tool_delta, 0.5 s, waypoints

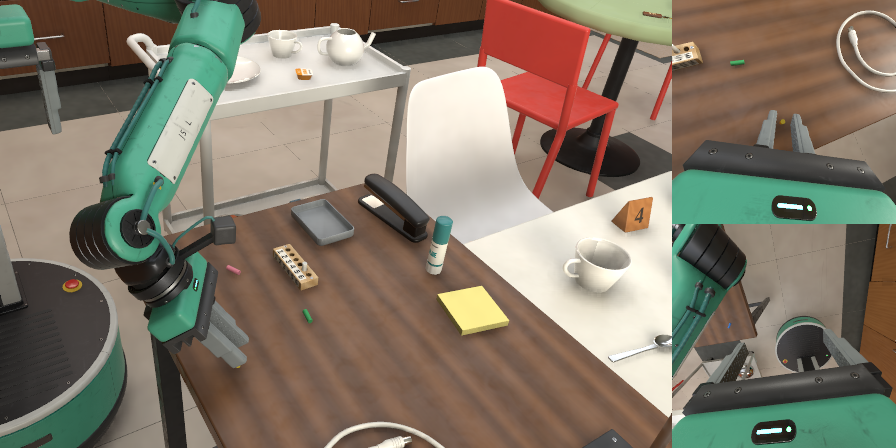R -335 328 581, 0 100 0, -85 0 -53, 110. L -75 572 521, 59 81 2, 4 0 -100, 21. Camera 1386, 5 58 81, 100 -8 0

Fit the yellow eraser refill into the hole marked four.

R500500500 L496500505500500500479
